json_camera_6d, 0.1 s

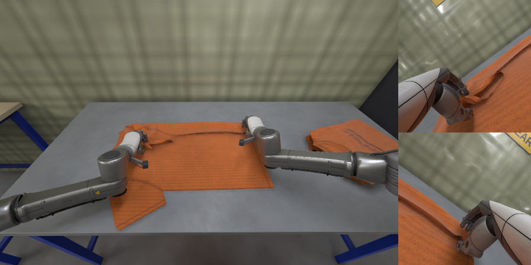R 231 -10 806, 0 31 95, 0 -95 31, 31, tips 15 27 134, 25 74 135, 6 74 135, -11 74 132. L -249 58 728, 0 30 95, 0 95 -30, 31, tips 15 -27 134, 24 -74 135, 6 -74 135, -11 -74 132. Base. Head 0 42. Camera 1365, 0 -74 -67
{"right": {"position": [0.231, -0.010, 0.806], "rotation": [-1.000, -0.001, -0.003, 0.000, -0.952, 0.305], "gripper": 0.031, "thumb": [0.015, 0.027, 0.134], "index": [0.025, 0.074, 0.135], "middle": [0.006, 0.074, 0.135], "ring": [-0.011, 0.074, 0.132]}, "left": {"position": [-0.249, 0.058, 0.728], "rotation": [1.000, 0.000, 0.001, 0.000, 0.953, -0.302], "gripper": 0.031, "thumb": [0.015, -0.027, 0.134], "index": [0.024, -0.074, 0.135], "middle": [0.006, -0.074, 0.135], "ring": [-0.011, -0.074, 0.132]}, "base": [0.000, 0.000, 0.000], "head": [0.000, 0.735]}

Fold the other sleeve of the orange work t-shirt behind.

{"right": {"position": [0.231, -0.010, 0.804], "rotation": [-1.000, -0.001, -0.003, 0.000, -0.944, 0.331], "gripper": 0.031, "thumb": [0.015, 0.027, 0.134], "index": [0.025, 0.074, 0.135], "middle": [0.007, 0.075, 0.134], "ring": [-0.011, 0.075, 0.132]}, "left": {"position": [-0.249, 0.059, 0.726], "rotation": [1.000, 0.000, 0.001, 0.000, 0.942, -0.336], "gripper": 0.031, "thumb": [0.014, -0.027, 0.134], "index": [0.024, -0.075, 0.135], "middle": [0.007, -0.075, 0.135], "ring": [-0.011, -0.074, 0.132]}, "base": [0.000, 0.000, 0.000], "head": [0.000, 0.734]}
